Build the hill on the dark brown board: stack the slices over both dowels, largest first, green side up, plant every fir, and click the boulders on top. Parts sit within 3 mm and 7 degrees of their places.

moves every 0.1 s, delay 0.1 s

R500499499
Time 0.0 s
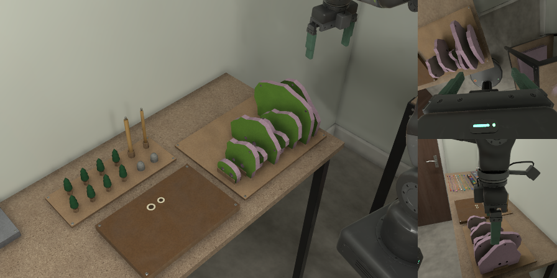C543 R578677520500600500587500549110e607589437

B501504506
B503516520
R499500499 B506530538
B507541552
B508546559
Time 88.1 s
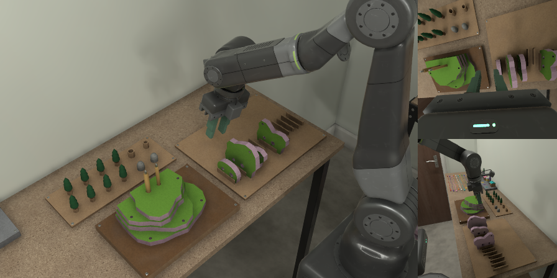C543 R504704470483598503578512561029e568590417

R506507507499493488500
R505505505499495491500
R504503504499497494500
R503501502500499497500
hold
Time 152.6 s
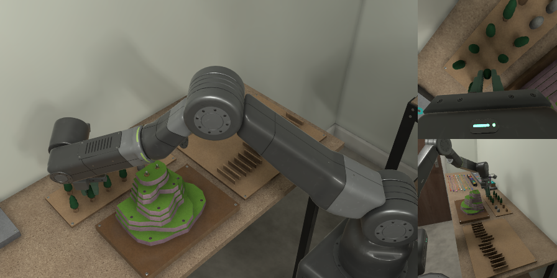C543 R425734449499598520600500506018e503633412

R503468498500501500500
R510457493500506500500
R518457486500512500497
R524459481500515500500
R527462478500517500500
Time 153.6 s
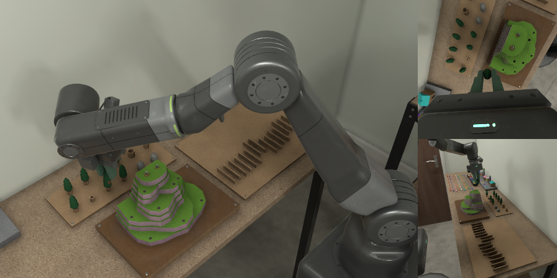C543 R444700432507598519592501461018e523611404

R527513479499517500500
R520525484500513500500
R513533490500508500500
R506531495
R503522499500501500500
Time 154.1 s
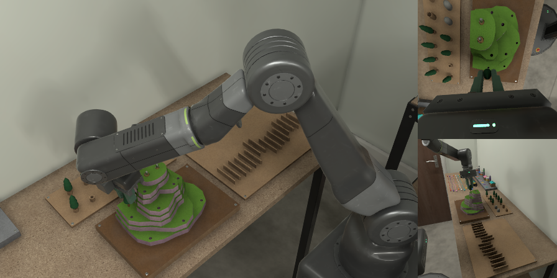C543 R454710424512598516581500441018e526608401

R502511500
hold
R501499500
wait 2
R501502500499500500500
R501505500
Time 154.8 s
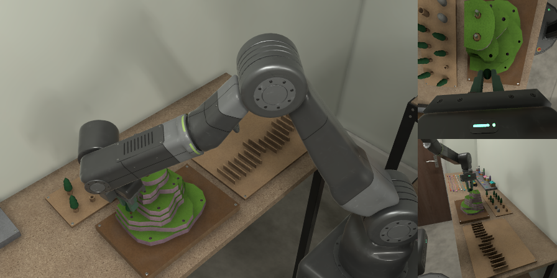C543 R454717424512598516580500440018e524610400

R501505500
R501504500
R501505500
R501506500
R502506500
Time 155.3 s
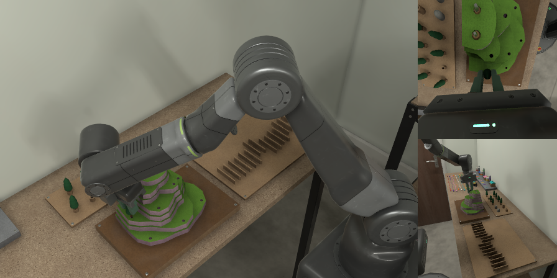C543 R454720424512598515580500440018e523611401

R502507500
R501509500
R501508500
R502505500
R502502500
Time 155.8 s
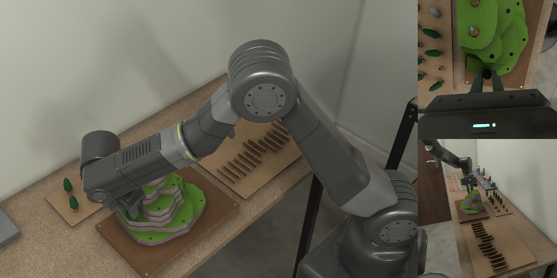C543 R454724424512598516580500440019e521612400

R501499500
R501497500
R501497500
hold
hold
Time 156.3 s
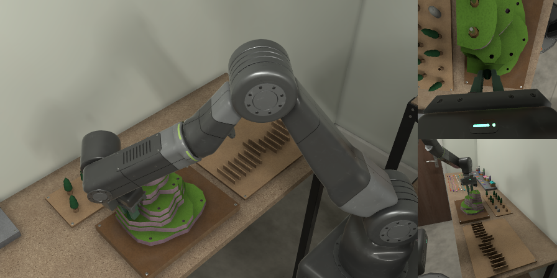C543 R454724424512598515580500440018e521612400

hold
R501499500500500500510
R501499500500500500509
hold
hold
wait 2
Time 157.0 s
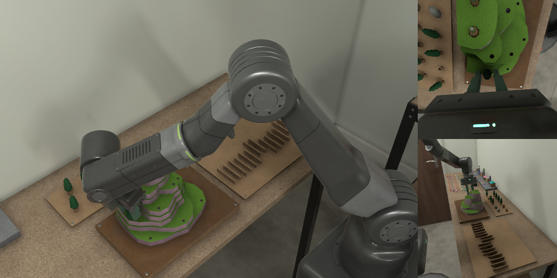C543 R454724424512598515580499440027e521612400

hold
hold
hold
hold
R501483500
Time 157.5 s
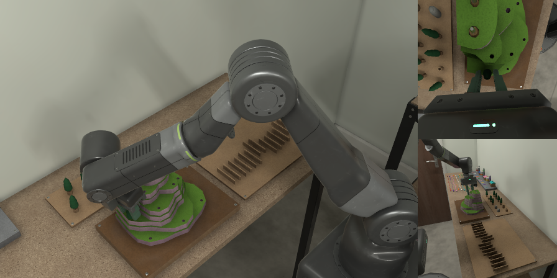C543 R454724424512598515580499440027e521612400

R500467502500499500503
R494461512500496500500
R486465524500493500500
R479474537500490500500
R475485543500487500500
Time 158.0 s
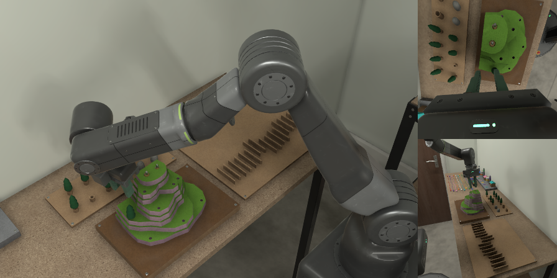C543 R449708431511598516584499446030e524609403

R474504544500487500500
R476520540501488501500
R479528536501489501500
R482528531500490500500
R488526522500493500500
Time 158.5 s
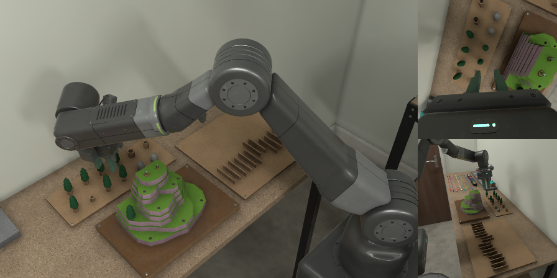C543 R436715452507598518594499466030e514619413

R494522512
R498511504501499501500
hold
hold
hold
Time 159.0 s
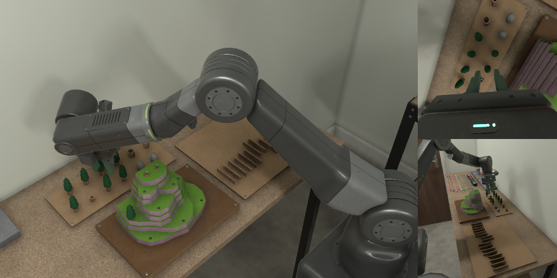C543 R433722457506598519596499471030e508626416

hold
R502508500500499501500
R502517500
R502520500
R501518500
R501516500
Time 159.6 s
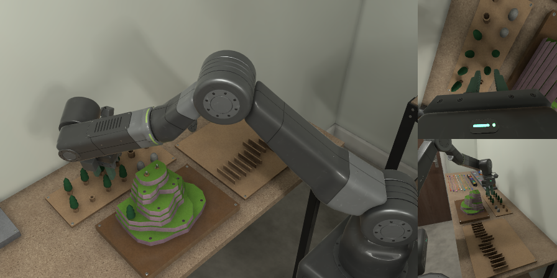C543 R434728457505598519596500472030e507628417

R501512500
R502506500
hold
hold
R501499500500500500497
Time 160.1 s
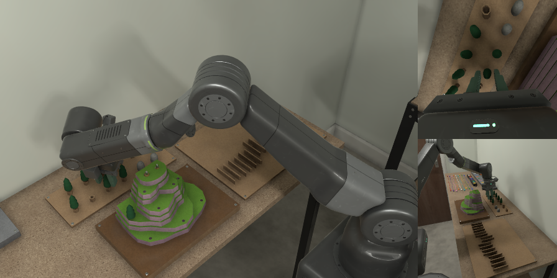C543 R434734457505598519596500472030e505630417

hold
hold
hold
R501499500500500500497
hold
R502499500500500500497
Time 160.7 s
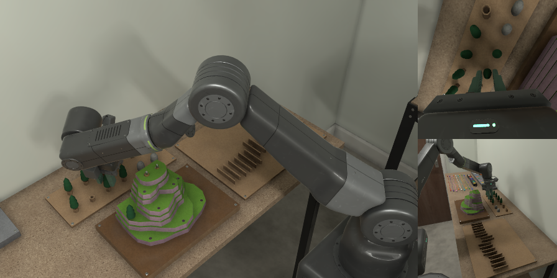C543 R434734457506598519596500472024e505630417

hold
R501499500500500501497
hold
R501499500500500500497
hold
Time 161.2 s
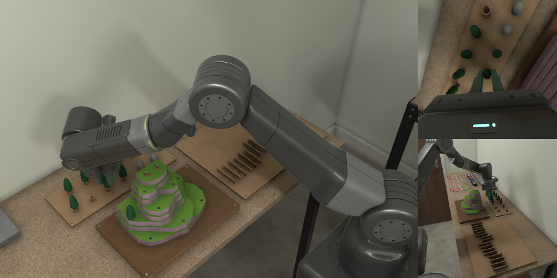C543 R434734457505598519596501472019e505630417

hold
R502499500500500500497
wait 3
R501483499
R503467498
R509455493500498501500
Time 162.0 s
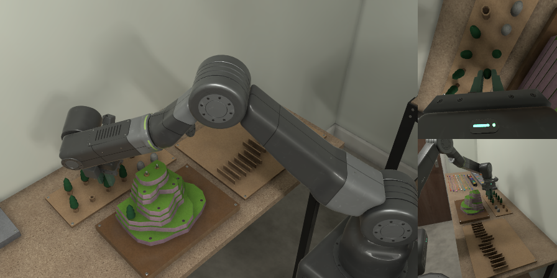C543 R434732457506598519596500472018e506629417

R515453488500495500500
R519451483500493500500
R522453481500493500500
R524455480500493500500
R526459478500491499500
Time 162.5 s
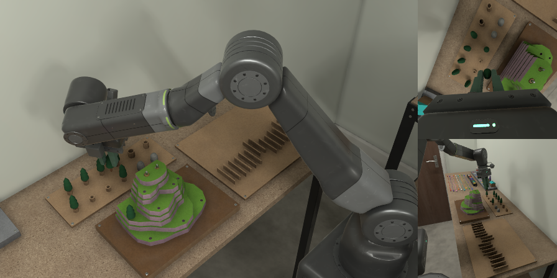C543 R441707450503598520598501480018e520614412

R531469472500489499500
R536482468500488500500
R536497468500489500500
R532508473499490499500
R520517483499494499500
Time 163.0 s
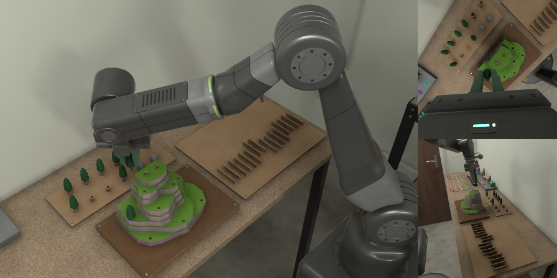C543 R457694435499598521600501500018e540599404

R509519493500497500500
R503513499
R502504500
hold
R501499500
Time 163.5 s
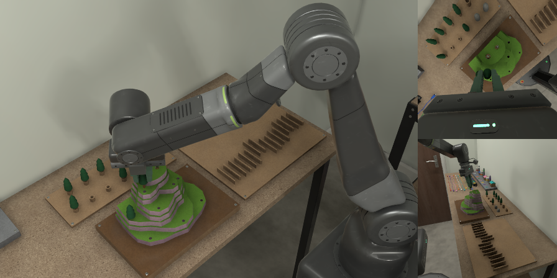C543 R463701430499598520600500506018e542598402

hold
R500502500
R501505499
R501506499
R501505500
R501505501
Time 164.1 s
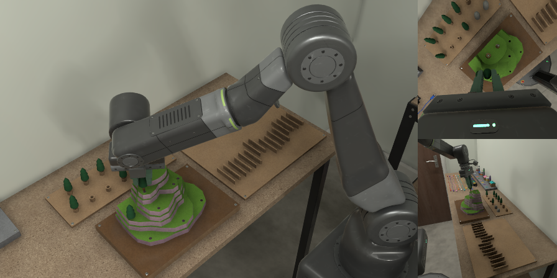C543 R462704430499598520600500506018e541599402

R502505501
R502507500
R501508500
R501509500
R501508501
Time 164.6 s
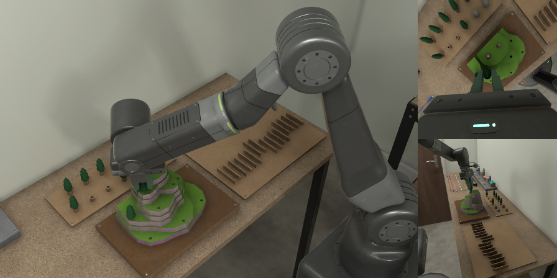C543 R462708430499598520600500506018e539600402

R501504501
hold
R501499500
R502497500
hold
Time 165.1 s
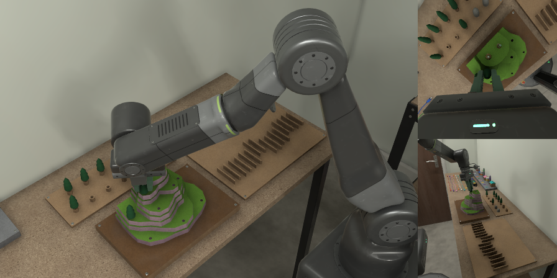C543 R462709430499598520600500506018e538600402

hold
R501499500
hold
R501499500499500500509
hold
hold
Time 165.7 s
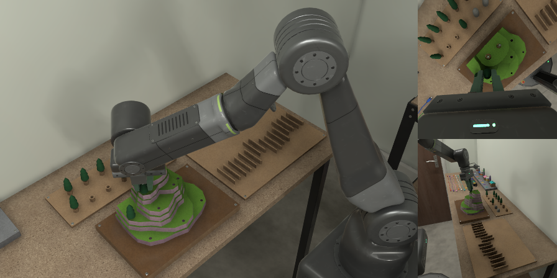C543 R462709430499598520600500506018e538600402

hold
hold
hold
R501485500
R498471501500500500503
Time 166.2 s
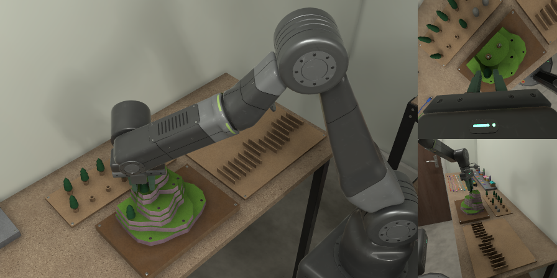C543 R462708430499598519600500506027e538600403

R485471503
R469482506
R459500509
R456515510
R456523510
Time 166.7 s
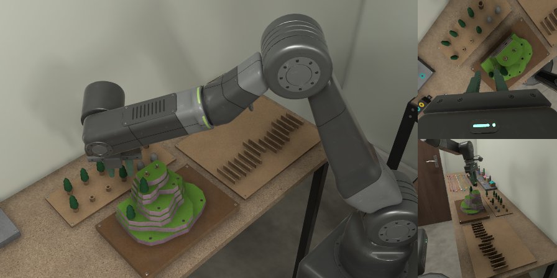C543 R448700433499598519600499506030e533603403

R457524509
R458524508
R458524508
R461524508
R466522507
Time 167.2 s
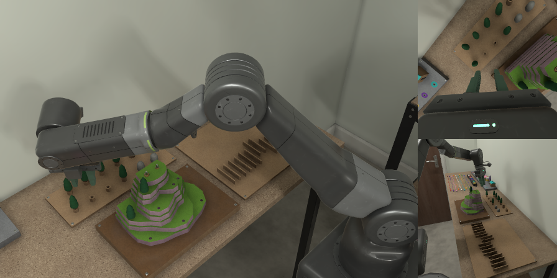C543 R424713438500598519600499506030e511622406

R478520505
R489517503
R497510501
R500503500
hold
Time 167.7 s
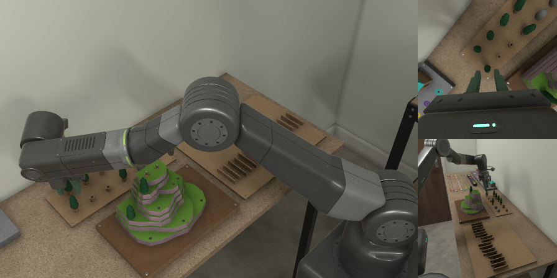C543 R415723440499598519600499506030e501635408

hold
hold
hold
R502498499
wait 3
R501507501501501501500
R501516502
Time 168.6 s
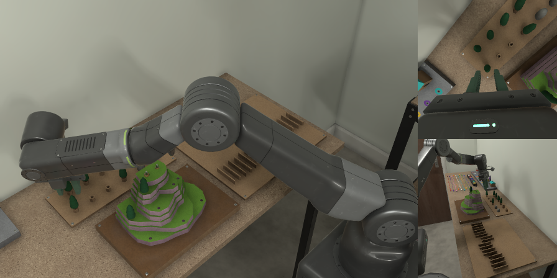C543 R415722440499598519600500506030e501635407

R501520501
R501518501
R501515500
R501512500
hold
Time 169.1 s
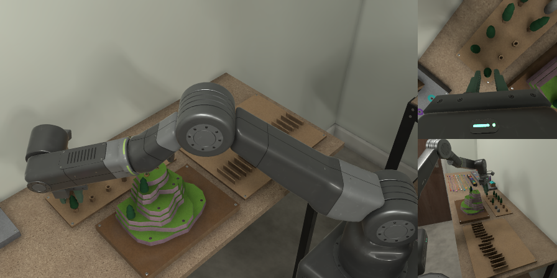C543 R415731440499598520600500505030e499638408

hold
R501499500
R502499500500500500497
hold
hold
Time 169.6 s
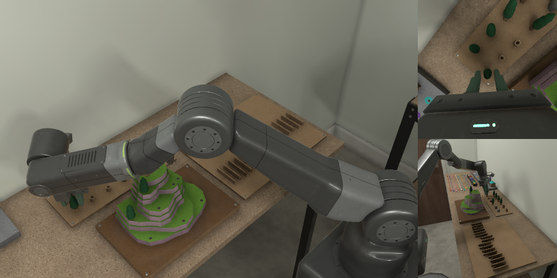C543 R415734440499598520600500505030e498639408

R501499500
hold
R501499500500500500497
hold
R501499500500500500497
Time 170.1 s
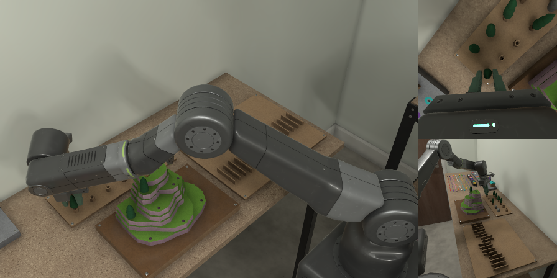C543 R415734440499598520600500505024e498639408

hold
R502499500500500500497
hold
R501499500500500500497
hold
